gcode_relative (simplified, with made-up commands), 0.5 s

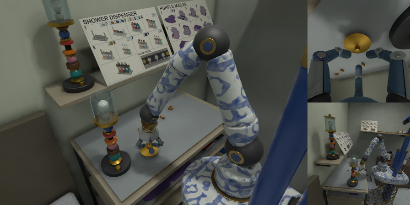R 444 86 80, 32 -17 -93, 86 47 21, 40, tips 0 -28 133, 24 14 133, -24 14 133. Base. Camera -98 485 734, 65 -54 -54, -66 -75 -5

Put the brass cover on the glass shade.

G91 G1 X4.1 Y-5.7 Z-15.0 A-0.4 B0.7 C0.4 S40.3
